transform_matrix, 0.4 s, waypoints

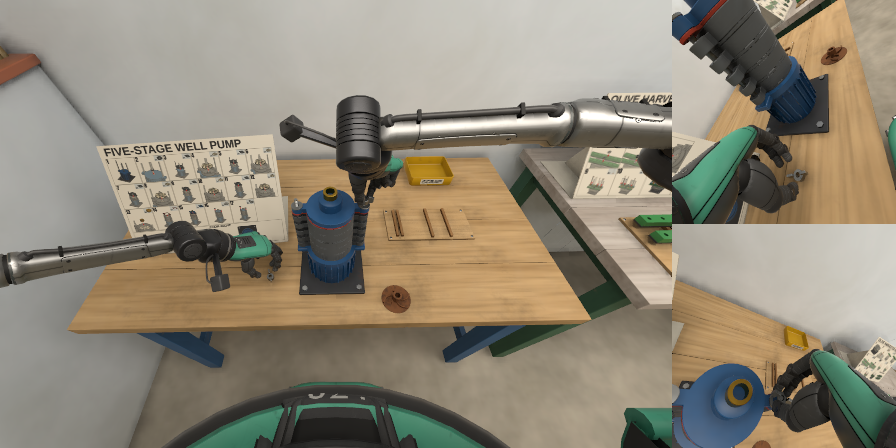R 450 -54 271, 0 0 -100, 91 -41 0, 8, tips 15 34 124, 23 55 125, 6 59 125, -10 43 56, -22 42 51. L 408 178 51, -1 0 -100, -58 81 0, 28, tips 15 -25 125, 24 -68 125, 6 -68 125, -10 -40 66, -22 -39 60. Base. Head 0 49. Camera 97 0 624, 63 0 -78, 0 -100 0
right matrix: 0.413 0.911 0.002 0.450 0.911 -0.413 0.001 -0.054 0.002 0.002 -1.000 0.271; gripper: 0.008; thumb: 0.015 0.034 0.124; index: 0.023 0.055 0.125; middle: 0.006 0.059 0.125; ring: -0.010 0.043 0.056; little: -0.022 0.042 0.051
left matrix: -0.814 -0.581 -0.007 0.408 -0.581 0.814 -0.004 0.178 0.008 0.000 -1.000 0.051; gripper: 0.028; thumb: 0.015 -0.025 0.125; index: 0.024 -0.068 0.125; middle: 0.006 -0.068 0.125; ring: -0.010 -0.040 0.066; little: -0.022 -0.039 0.060
base: 0.000 0.000 0.000
head: 0.001 0.850

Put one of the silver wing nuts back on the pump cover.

right matrix: 0.413 0.911 0.003 0.451 0.911 -0.413 0.001 -0.053 0.002 0.002 -1.000 0.269; gripper: 0.000; thumb: 0.015 0.047 0.120; index: 0.022 0.050 0.124; middle: 0.006 0.051 0.121; ring: -0.011 0.042 0.056; little: -0.022 0.042 0.050
left gripper: 0.027; index: 0.024 -0.067 0.125; ring: -0.010 -0.041 0.066; little: -0.021 -0.039 0.060
